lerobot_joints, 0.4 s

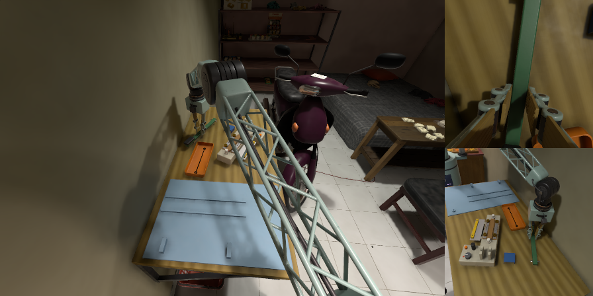R joints -25 69 46 0 65 50, 1001 445 44, 0 0 -100, -42 -91 0, 25. Torso joints 145. Camera 63 217 760, 73 6 -68, 9 -100 0
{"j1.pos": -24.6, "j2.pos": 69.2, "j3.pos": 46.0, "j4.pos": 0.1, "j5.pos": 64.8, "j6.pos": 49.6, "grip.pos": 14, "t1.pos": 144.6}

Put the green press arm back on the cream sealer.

{"j1.pos": -23.6, "j2.pos": 64.2, "j3.pos": 52.1, "j4.pos": 0.1, "j5.pos": 63.7, "j6.pos": 48.6, "grip.pos": 0, "t1.pos": 144.7}
